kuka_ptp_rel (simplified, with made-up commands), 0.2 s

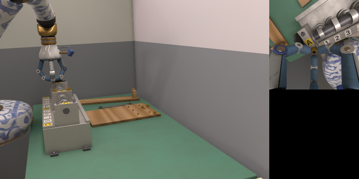R joints 51 52 104 135 -53 72 -127, 318 132 153, 0 0 -100, -86 -50 0, 17, tips 0 -17 132, 15 8 132, -14 8 132. Torso joints 457. Base. Camera 306 -1027 353, 29 93 -22, 95 -30 -4

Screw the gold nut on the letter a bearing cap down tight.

PTP_REL {A1 -1.05, A2 3.04, A3 0.73, A4 0.05, A5 -1.83, A6 2.52, A7 -11.05}
GRIP(8.2)
SET_thumb({thumb_x 0.0, thumb_y 4.1, thumb_z 0.0})
SET_index({index_x -3.5, index_y -1.9, index_z 0.1})
SET_middle({middle_x 4.1, middle_y -2.0, middle_z 0.1})
